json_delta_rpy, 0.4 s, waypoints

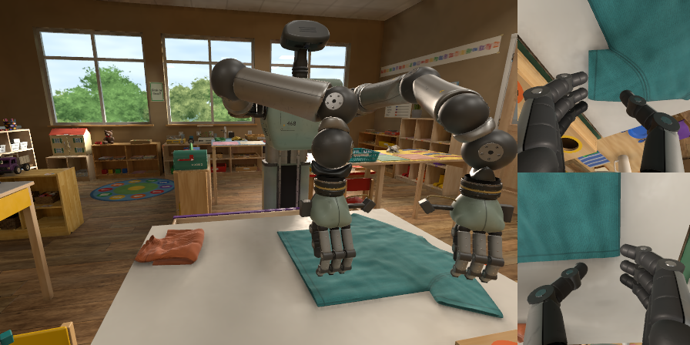R 634 -136 869, 0 0 -100, 100 1 0, 44, tips 0 -31 145, 23 30 147, 0 30 146, -23 30 147. L 700 140 867, 0 0 -100, -85 52 0, 43, tips 0 31 145, 23 -30 146, 0 -29 147, -23 -29 147. Base. Camera 1075 -357 1167, -96 18 -23, 18 98 0

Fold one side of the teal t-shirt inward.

{"right": {"position": {"x": 0.7, "y": 2.6, "z": -0.1}, "rotation": {"roll": -0.1, "pitch": 0.0, "yaw": 0.1}, "thumb": {"thumb_x": 0.0, "thumb_y": 0.1, "thumb_z": 0.0}, "index": {"index_x": 0.0, "index_y": -0.7, "index_z": -0.1}, "middle": {"middle_x": 0.0, "middle_y": 0.2, "middle_z": 0.0}, "ring": {"ring_x": 0.0, "ring_y": -0.3, "ring_z": 0.0}}, "left": {"position": {"x": 0.5, "y": 2.9, "z": -0.9}, "rotation": {"roll": -0.1, "pitch": 0.0, "yaw": 0.1}, "thumb": {"thumb_x": 0.0, "thumb_y": 0.3, "thumb_z": 0.0}, "index": {"index_x": 0.0, "index_y": 0.7, "index_z": -0.1}, "middle": {"middle_x": 0.0, "middle_y": -0.2, "middle_z": 0.0}, "ring": {"ring_x": 0.0, "ring_y": 0.1, "ring_z": -0.1}}, "base": {"forward": 0.0, "left": 0.4, "turn_left": 0.0}}
